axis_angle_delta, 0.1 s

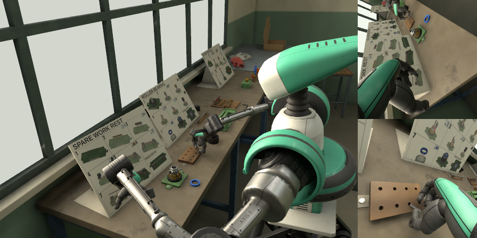R 465 -272 25, 5 -3 -100, 81 -59 6, 9, tips 17 29 107, 18 62 108, 6 44 74, -10 41 66, -22 39 59. L 496 283 147, 42 6 -91, -2 100 6, 39, tips 15 -10 125, 15 -83 126, 6 -44 74, -10 -40 66, -22 -39 59. Base. Camera -14 896 782, 40 -81 -42, -90 -43 -3

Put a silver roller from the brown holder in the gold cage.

right position: 0.0 0.0 -0.3; rotation: -0.25 0.18 -0.95 0.1; gripper: 0.4; thumb: 0.0 0.2 0.0; index: 0.0 -0.1 0.0; middle: -0.1 0.0 0.0; ring: 0.0 0.0 0.1; little: 0.1 0.0 0.0
left position: 0.0 0.0 0.0; gripper: 3.9; thumb: 0.0 0.0 0.0; index: 0.0 -0.1 0.0; middle: 0.0 0.0 0.0; ring: 0.0 0.0 -0.1; little: 0.1 0.0 -0.1
base: 0.0 0.0 0.0
